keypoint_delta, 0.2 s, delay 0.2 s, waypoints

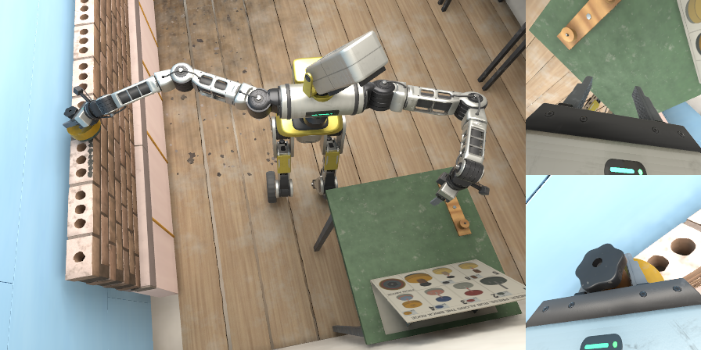R -778 1144 714, -89 45 -3, 13 31 94, 41. L 592 1200 419, 0 100 1, -63 0 -78, 72. Base. Camera 1401, -3 92 38, 100 3 0

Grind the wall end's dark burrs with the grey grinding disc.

R541506506500499505497497485 L499499500500501499499501499 B500500500
